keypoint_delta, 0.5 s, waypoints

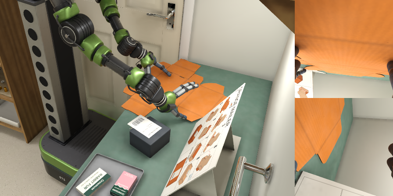R 193 812 1002, 85 29 45, 19 -95 26, 126, tips 0 -80 143, 12 74 147, -12 74 147. L 83 888 1262, 54 68 -49, 63 5 78, 126, tips 0 76 145, 12 -74 147, -12 -74 147. Base. Camera 908, 1 62 78, 100 -2 0

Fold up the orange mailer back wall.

R512471516502491505498504497t500510505i500500500m500500500 L501508501491503493501502507t500495502i500499500 B500500500
